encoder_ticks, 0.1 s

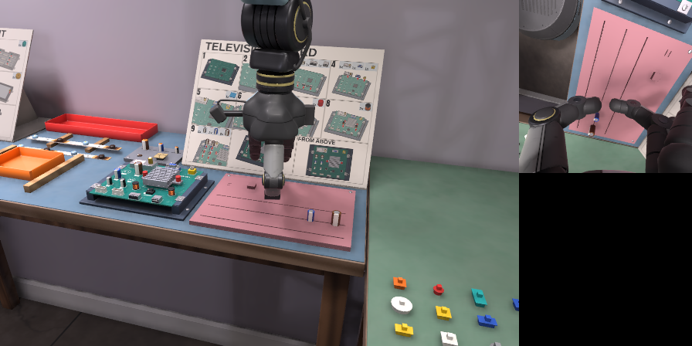R joints 43 42 11 108 -14 31 -31, 582 -354 53, 0 0 -100, 99 16 0, 11, tips 0 -19 158, 30 124 157, 0 16 160, -30 122 159. Torso joints 527. Camera -27 -426 379, 89 14 -43, 16 -99 2
2532,2522,2172,3282,1885,2404,1693,11,0,-19,158,30,124,157,0,16,160,-30,122,159,527

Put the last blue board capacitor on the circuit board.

2616,2551,2231,3237,1819,2434,1476,12,0,-18,158,30,124,157,0,17,161,-30,125,157,527
